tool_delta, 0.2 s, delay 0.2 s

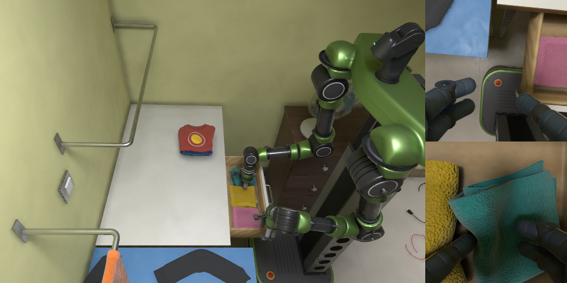R 238 1370 977, -4 93 38, -2 -38 93, 41, tips 0 -30 145, 12 28 146, -12 28 146. L 274 1162 572, -14 99 -1, -2 1 100, 41, tips 0 29 145, 12 -28 147, -12 -28 146. Base. Camera 2075, 3 73 68, 100 -5 0

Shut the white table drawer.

R500500495t500499500i500501500m500500500 L500500500500500500499t500501500i500500500m500500500 B500500500
